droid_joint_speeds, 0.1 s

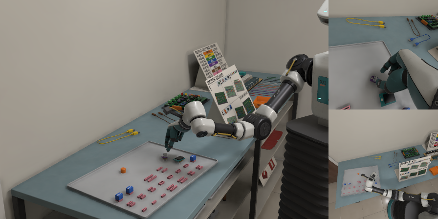R joints 50 -2 62 -44 -100 106, 621 -335 58, 33 -11 -94, -32 -95 0, 9, tips 15 30 125, 15 64 125, 6 44 74, -10 40 66, -21 39 60. Torso joints 280. Base. Camera 1425 950 722, -50 -81 -31, -85 52 0

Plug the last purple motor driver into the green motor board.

[0.01, 0.00, -0.13, 0.01, 0.09, 0.09, 0.92, 0.000, 0.000, 0.000, 0.000, 0.000, 0.000, 0.000, 0.000, 0.000, 0.000, 0.000, 0.000, 0.000, 0.000, 0.000, 0.000, 0.000, 0.000, 0.00]
